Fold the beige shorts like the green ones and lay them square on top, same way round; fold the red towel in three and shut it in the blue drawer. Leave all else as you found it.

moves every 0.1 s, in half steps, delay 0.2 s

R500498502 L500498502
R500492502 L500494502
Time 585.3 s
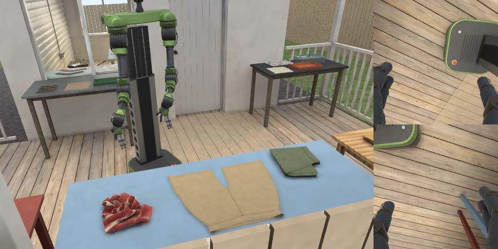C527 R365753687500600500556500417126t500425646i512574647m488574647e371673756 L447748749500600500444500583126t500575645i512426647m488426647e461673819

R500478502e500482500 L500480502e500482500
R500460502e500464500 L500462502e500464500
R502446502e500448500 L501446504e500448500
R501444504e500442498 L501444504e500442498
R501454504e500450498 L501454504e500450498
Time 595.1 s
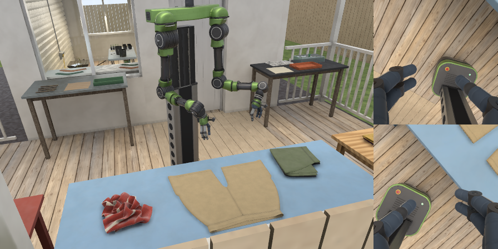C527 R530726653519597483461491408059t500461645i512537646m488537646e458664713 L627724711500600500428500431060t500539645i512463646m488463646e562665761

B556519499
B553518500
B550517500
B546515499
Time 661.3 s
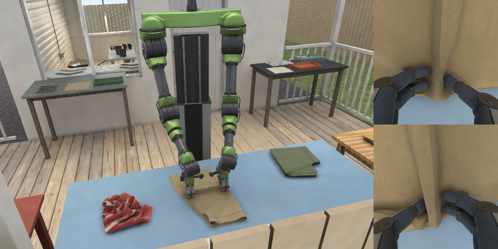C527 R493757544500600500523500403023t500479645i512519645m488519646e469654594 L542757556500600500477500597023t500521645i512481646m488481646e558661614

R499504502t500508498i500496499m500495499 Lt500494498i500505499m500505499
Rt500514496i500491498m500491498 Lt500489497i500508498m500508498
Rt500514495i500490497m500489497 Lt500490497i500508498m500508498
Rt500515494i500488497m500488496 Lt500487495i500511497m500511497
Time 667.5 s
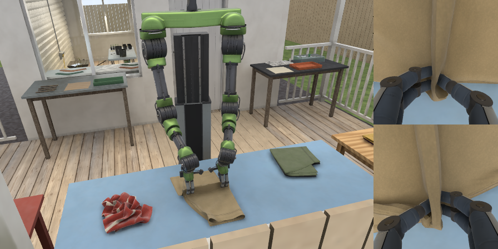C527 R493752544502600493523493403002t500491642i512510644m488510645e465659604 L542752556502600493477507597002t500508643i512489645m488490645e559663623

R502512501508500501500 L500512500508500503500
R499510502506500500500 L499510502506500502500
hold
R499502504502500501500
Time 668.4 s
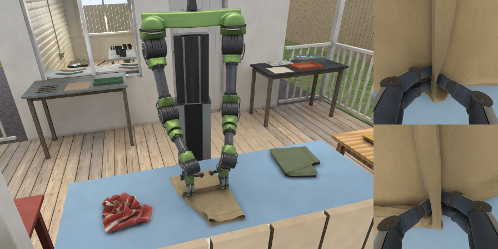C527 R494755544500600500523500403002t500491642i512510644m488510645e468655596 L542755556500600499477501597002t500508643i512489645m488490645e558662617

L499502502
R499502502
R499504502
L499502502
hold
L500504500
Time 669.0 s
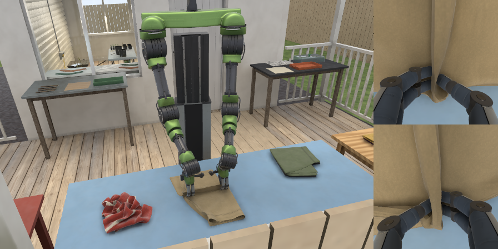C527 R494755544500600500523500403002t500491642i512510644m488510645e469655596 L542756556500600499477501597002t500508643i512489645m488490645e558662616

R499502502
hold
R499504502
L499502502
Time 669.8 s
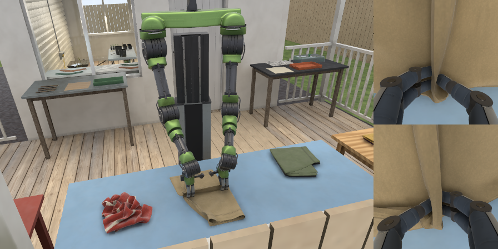C527 R494756544500600500523500403002t500491642i512510644m488510645e469655595 L542756556500600499477501597002t500508643i512489645m488490645e558662616

R499502504t500513494i500490496m500489495 L499500504t500487494i500512495m500511496
R498502506t500501500i500499500m500499500 L500500506t500499500i500502499m500501500
R497502508t500492503i500506502m500506502 L499500508t500508502i500495501m500494501
R497502509t500489503i500509502m500509502 L499502508t500510502i500493501m500492501
R497504509t500488503i500510502m500510502 L497504508t500512502i500491501m500491501
R499504508t500490502i500510502m500510501 L497504508t500510502i500492501m500492501
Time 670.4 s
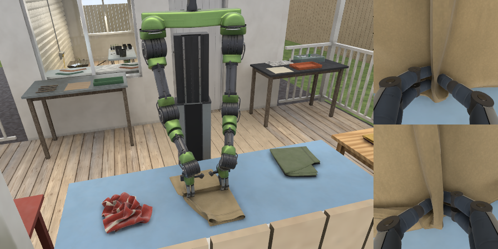C527 R493757545500600500523500403008t500487644i512512645m488512646e469655595 L542757557500600499477501597009t500512644i512487646m488487646e558662616

R499504508t500491501i500510501m500510501 L497502508t500510502i500491501m500491501
R497504508t500490501i500511501m500511501 L497504508t500510501i500490501m500490501
R497504508t500491501i500510501m500509501 L499504508t500509501m500491501
R497502508t500490501i500510501m500510501 L499504508t500509500i500491500m500491500
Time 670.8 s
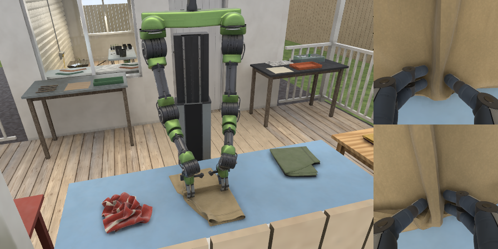C527 R493757546500600500523500403026t500477645i512521646m488521646e468655596 L541757557500600499477501597027t500523646i512479646m488479646e558662617

R497504509i500509501 L499504510
R497504509t500492500i500510501m500509501 Lt500508500i500492500m500492500
R497504508 L499504510m500494501
R497504508t500496500i500506501 L499504508t500505500
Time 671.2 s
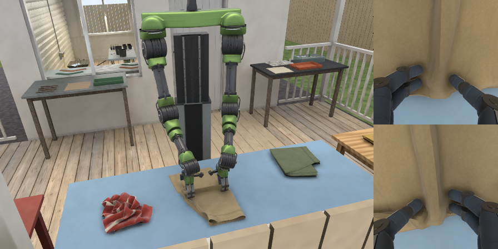C527 R493757547500600500523500403041t500470646i512528646m488528646e468656597 L541757558500600499477501597041t500530645i512472646m488472646e558662618

R497504508t500499500i500501500m500501500 L499504508t500498500i500501500m500501500
R497502508t500502500i500499500m500498500 L499504508t500492499i500506500m500505500
R497504508m500499500 L499504508t500488498i500509499m500509499
R499504510t500499500i500501500m500501500 L499504510t500491498m500507499
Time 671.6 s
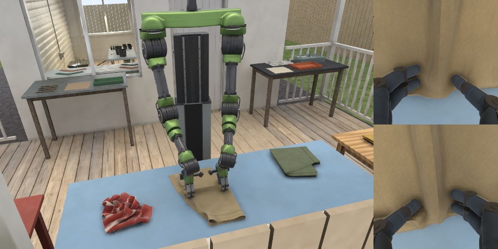C527 R493757547500600499523499403046t500467645i512530646m488531646e467657599 L541757559500600499477501597046t500532645i512469646m488469646e558662619

R499504510t500498500i500503500m500502500 L499500510t500498500i500502500m500502500
R498504512t500495500i500505500m500504500 L499498510t500505502i500497501m500497501
R496504511t500494500m500504500 L499498510t500513502i500490501m500490501
R496504511i500504501m500504501 L499498510t500513502i500490501m500490501
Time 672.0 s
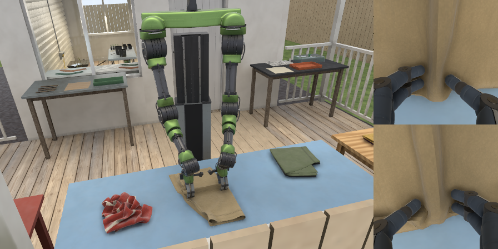C527 R493757548500600499523499403046t500468645i512532646m488532646e467657600 L541757560500600499477501597032t500523644i512475646m488475646e558663620

Rt500495501i500504501 Lt500512500i500491500m500491500
Lt500508500i500493500m500493500
Lt500506500
Lt500503500
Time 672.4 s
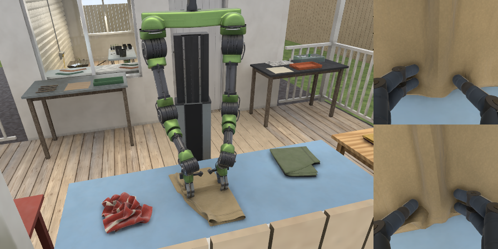C527 R492757549500600499523499403055t500464645i512536646m488536647e466658601 L540756561500600499477501597054t500537645i512465646m488465646e558663621

Lt500497500i500502500m500502500
Ri500501501 L499500502t500490499i500507500m500507500
Lt500484498i500512499m500512499
Rm500499500 Lt500485497i500512498m500512498
Lt500491499i500509499m500509499
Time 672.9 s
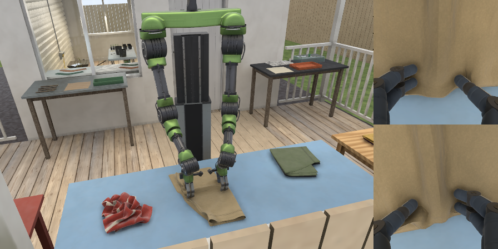C527 R492757549500600499523499403056t500463646i512536647m488536647e466658601 L540756561500600499477501597054t500536645i512465646m488465646e559663621

Rt500499500i500501500 Lt500497500i500505500
Lt500500501
Ri500501500 Lt500501501m500502501
hold
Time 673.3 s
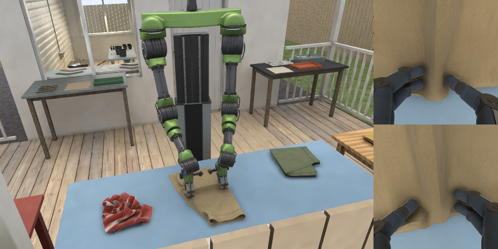C527 R492757549500600499523499403055t500463646i512536647m488536647e466658601 L540757561500600499477501597030t500522643i512476645m488475645e559663621

Rm500499500 Lt500501501i500500501
R499498502500500500500i500500501 Lt500501501m500501500
R499494504t500499500
R500488506496502499500
R500478506494502498500i500501500
R500470506491502497500
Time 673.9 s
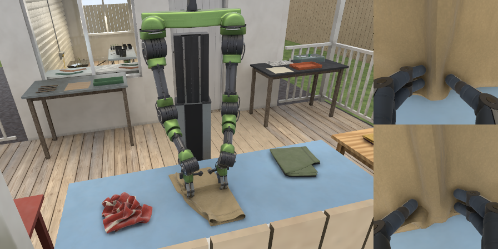C527 R492756549500600499523499403055t500463646i512535647m488536647e466658602 L540756561500600499477501597030t500524645i512476646m488476646e559663621

R500466506489500496500m500501500 Lt500501500
R500468513488500498500
R501472517490500499500t500501500
R501478523492500499500
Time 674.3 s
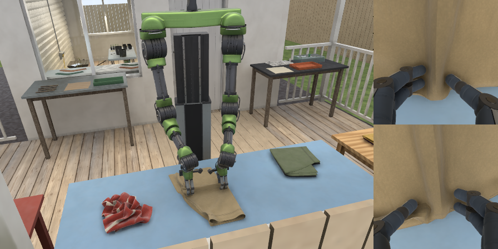C527 R492752550502600494522494403056t500462646i512536647m488535647e464660607 L540756561500600499477501597031t500524645i512477646m488476646e559663621

R499482534494500498500
R499486542494500498500
R499488548494500498500
R497490554494500498500
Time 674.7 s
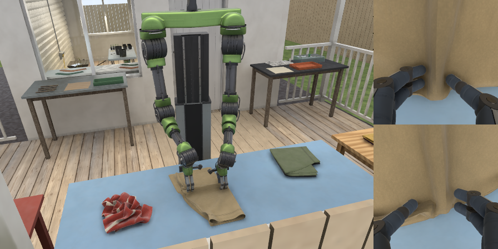C527 R493749552502600490522490403056t500463646i512536647m488536647e461663615 L540756561500600499477501597031t500524645i512477646m488476646e559663621

R496492556494500498500
R494494555
R496498551
R494500551
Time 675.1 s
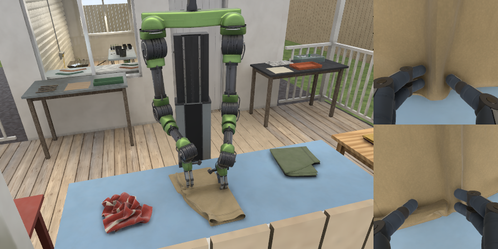C527 R492747561503599487522487403056t500463646i512536647m488536647e457664624 L540756561500600499477501597031t500524645i512477646m488476646e559663621

R493502552502500501500
R492504554
R492506554504500501500
R491508552504500501500
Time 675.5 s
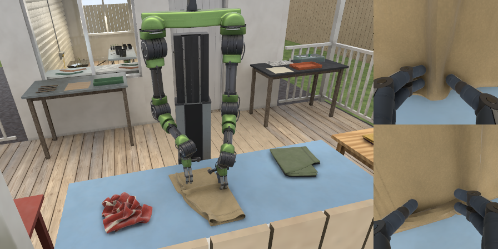C527 R491747568503599487522486403056t500463646i512536647m488536647e454665631 L540756561500600499477501597031t500524645i512477646m488476646e559663621

R491510546504500501500
R492512537506500502500
R495516528508500501500
R492522518510500501500
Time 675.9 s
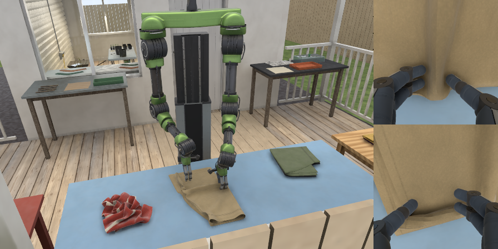C527 R490749576502599489522488403056t500463646i512536647m488536647e451665636 L540756561500600499477501597031t500524645i512477646m488476646e559663621

R488532511514500503500
R484534503516500503500
R479526499514500503500
R474516496
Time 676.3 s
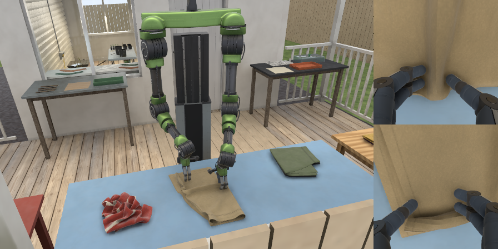C527 R489753579501600494522494403056t500463646i512536647m488536647e451665636 L540756561500600499477501597031t500524645i512477646m488476646e558663621

R466508493506500502500
R460504493
R454500491
R453500491502500501500
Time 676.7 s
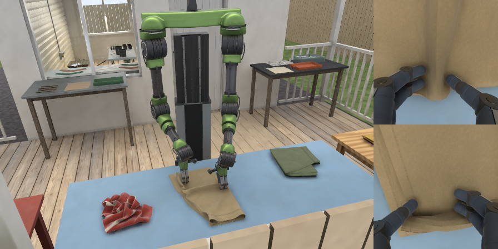C527 R485755578501600500522500403056t500463646i512536647m488536647e453665632 L540756561500600499477501597031t500524645i512477646m488476646e559663621

R451500490
R451500490
R449500489
R449500489
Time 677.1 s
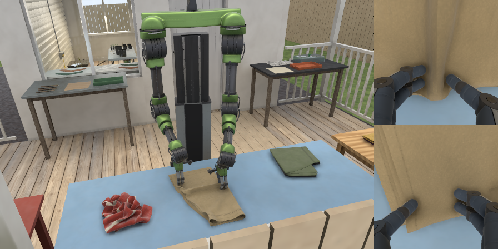C527 R478756576501600501522501403056t500463646i512536647m488536647e453665633 L540756561500600499477501597031t500524645i512477646m488476646e559663621

R447502489
R450502492
R454502491
R464500494497500501500
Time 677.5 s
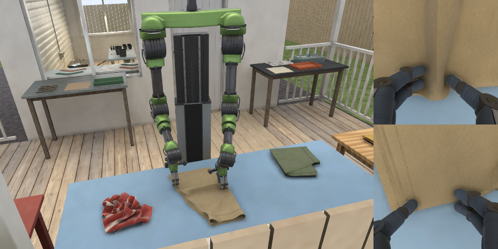C527 R470756574501600501522501403056t500463646i512536647m488536647e452665633 L540756561500600499477501597031t500524645i512477646m488476646e559663621

R474496496496500501500
R484488497492500499500
R491478495486500497500
R496468494484500497500
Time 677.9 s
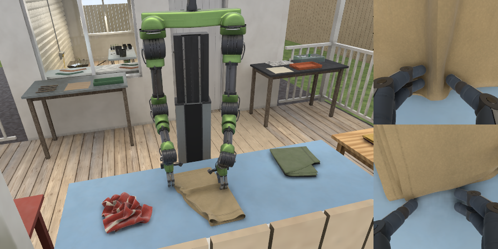C527 R465756573500600500522500402056t500463646i512536647m488536647e452665634 L540756561500600499477501597031t500524645i512477646m488476646e559663621

R499462491482500496500
R501464492484500497500
R501468492488500498500
R501476496492500499500
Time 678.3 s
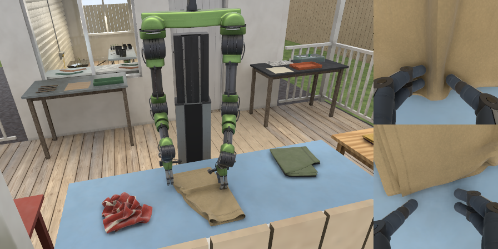C527 R464751572502600492522492403056t500463646i512536647m488536647e451665638 L540756561500600499477501597031t500524645i512477646m488476646e559663621

hold
hold
hold
hold
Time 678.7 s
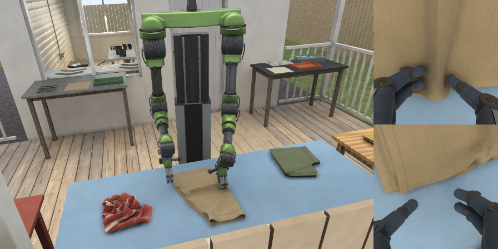C527 R464748571503599488522487403056t500463646i512536647m488536647e450665642 L540756561500600499477501597031t500524645i512477646m488476646e558663621

R503498497498500499500 L499498502
R508496494t500499500 L499496502t500502500i500499500m500499500
R515492488496500499500 L499492502t500507500i500494500m500494500
R518490483496500499500 L501488503t500505500i500495500m500496500
R524486478494500498500 L502484501501500498500t500505500i500494500m500495500
R530486474494500498500m500501500 L502482501t500500501i500499500m500499500
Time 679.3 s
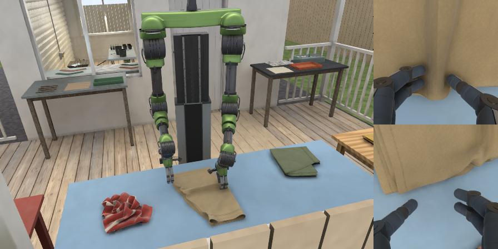C527 R465747570503599487522486403056t500463646i512536647m488536647e450665642 L540756561500600499477501597035t500527645i512475646m488474646e559663621

R532486473492500497500 L500484500499500497500
R535490472492500497500t500499500i500501500 L500486500t500501500i500499500m500499500
R535492472m500501500 L500490500t500501500i500499500
R537496472 L500492500t500503500i500497500m500497500
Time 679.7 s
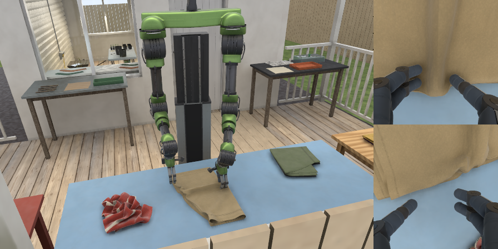C527 R469745566504599484522483404057t500462646i512536647m488536646e451665639 L541754561500600499477501597042t500530646i512471646m488471646e559663622

R539498473m500501500 L500494500498500499500
R539500473t500499500i500501500m500501500 L501494498t500504500i500496500m500496500
R541498472 L501496496
R541498472502500501500t500499500i500501500m500501500 L501496496t500504500i500496500m500496500
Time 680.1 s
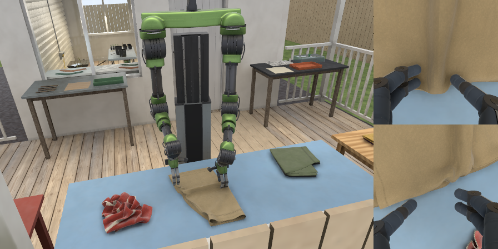C527 R474745562504598482522481404058t500462645i512537647m488537646e452665635 L540753561501600499477501597046t500532646i512469646m488469646e559663623

R541498472m500501500 L501496496t500503500
R540498473t500499500i500501500 L501496498498500499500t500504500i500496500m500496500
R539498473m500501500 L501496498
R536498474503500499500 Lt500503500i500497500m500497500
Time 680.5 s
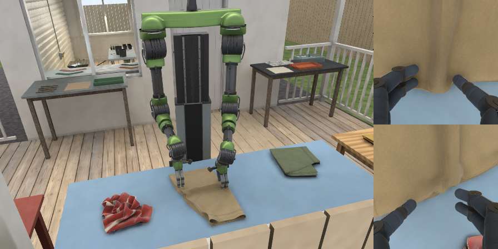C527 R479745557504598482522481404059t500461645i512538647m488538646e454665629 L541752560501600498477502597053t500535646i512466646m488465646e559663623

R536502474504500499500 L500498500
R534506473506498500500
R532516475510500501500 L500500500i500499500
R529526476514500503500 L502502501502500501500
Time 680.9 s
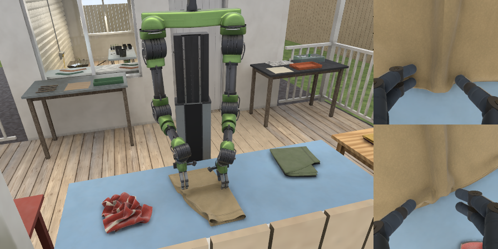C527 R486745552504598483522483404060t500460645i512538647m488538646e457664623 L541752560501600498477503597060t500539646i512462646m488462646e559663623

R523534482516500503500 L502506501
R516538489517500506500 L500510500504500501500
R509538492515500505500 L499514502
R505534497513500504500 L499516502504500501500
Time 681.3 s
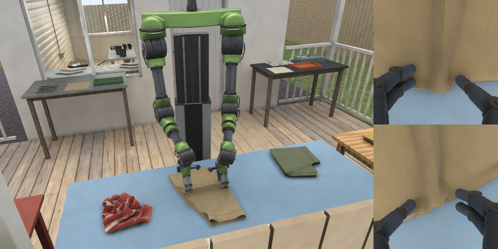C527 R491748549503599489522489403060t500460645i512538647m488538646e461662613 L541752559501600498477502597061t500540646i512462646m488462646e559663622

R501528498512500502500 L499516502
R500522500 L499516502
R499514502506500500500
hold
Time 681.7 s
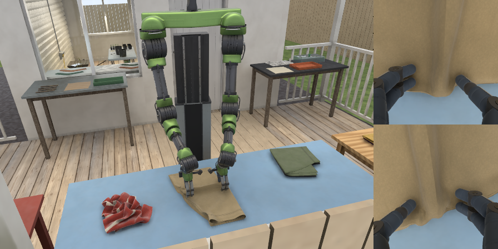C527 R492754548501600497522497403060t500460645i512538647m488538646e465659604 L541754559501600500477500597061t500540646i512462646m488462646e558663620

hold
hold
hold
hold
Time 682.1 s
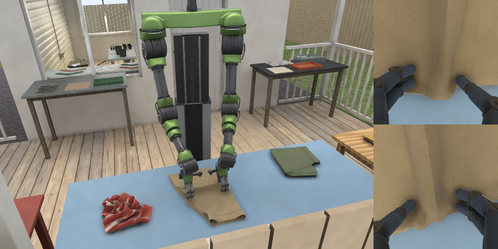C527 R492756548501600500522500403061t500460645i512538647m488538646e466658600 L541756559501600500477500597061t500540646i512462646m488462646e558663619

L499500502
R499502502 L499502502
R499504502 L499504502
R499504502m500501501 L499506502
R499504502 L499506502
R499504502
R499504502m500501500
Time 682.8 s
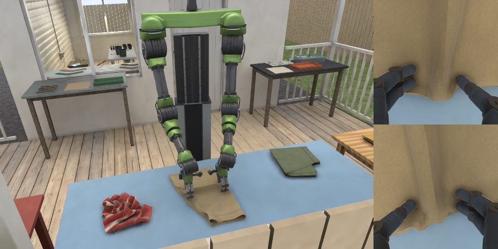C527 R492756548501600500522500403061t500460645i512538647m488539647e466657600 L541756559501600500477500597061t500540646i512462646m488461646e558662619

Ri500501500 Lt500501500
Li500499501m500499501
R499504502i500501499
hold
L501504503
Li500498500
R499504504i500501501
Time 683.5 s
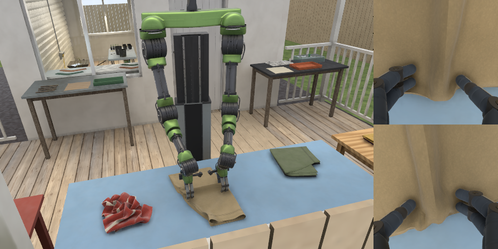C527 R492757548501600500522500403061t500460645i512538646m488538647e467657599 L541757559501600500477500597061t500540645i512462647m488461647e558662619

Rm500502500
Ri500502501 Lm500498500
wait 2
Rt500503500i500498500m500498500 Lt500498500i500501500m500502500
R498504506t500507500i500495500m500495500 L499504504t500493499i500505500m500505500
Rt500514498i500490499m500490499 L498504506t500486498i500510499m500510499
R497506509t500521495i500484497m500484497 L499504510t500479496i500516498m500517498
R497504509t500521494i500482497m500482497 L498502512t500479495i500519497m500519497
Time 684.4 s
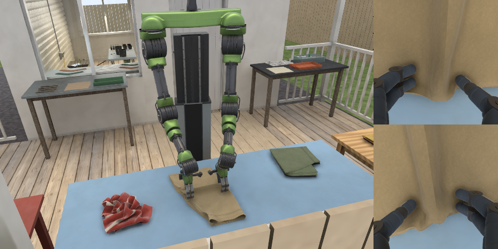C527 R492757548501600500522499403058t500462645i512538646m488538646e467657600 L541757559501600500477501597059t500538645i512462646m488462646e558662619

R496504511t500512497i500488498m500488498 L498502512t500487497i500514498
R498502512t500504500i500494500m500494500 L498502512t500496499i500507499m500507499
Rt500494503i500503502m500503502 L499502510t500506502i500497501m500497501
R499500510t500488505i500507503m500507503 L499502510t500512504i500492502m500492502
